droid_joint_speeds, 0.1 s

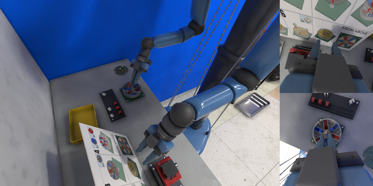R joints 2 -17 106 23 -59 -40, 443 -155 82, 52 31 -80, 52 -85 0, 13. L joints 5 3 94 0 -59 0, 591 261 126, 61 6 -79, 9 -100 -1, 40. Torso joints 845. Base. Camera 681 405 681, -29 -58 -76, -90 43 1

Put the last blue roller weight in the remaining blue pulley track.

[0.02, 0.01, -0.05, 0.02, 0.04, -0.04, 0.93, 0.00, -0.01, 0.02, 0.00, 0.00, 0.00, 0.58, 0.000, 0.000, 0.000, 0.00]
